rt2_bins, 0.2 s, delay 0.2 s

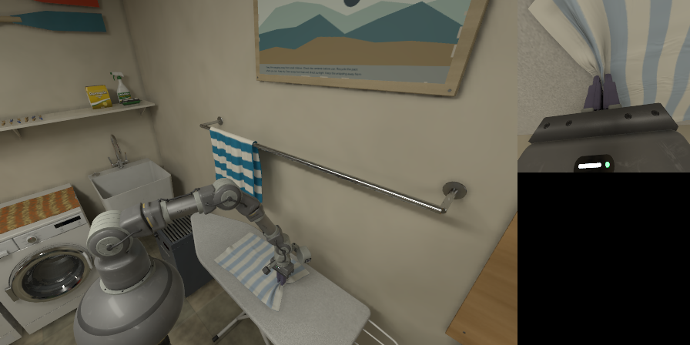R 219 -531 902, 0 0 -100, 65 76 0, 8. Camera -493 -482 1831, 89 5 -46, 3 -100 -3

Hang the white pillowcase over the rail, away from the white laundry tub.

0 128 127 146 128 128 128 243
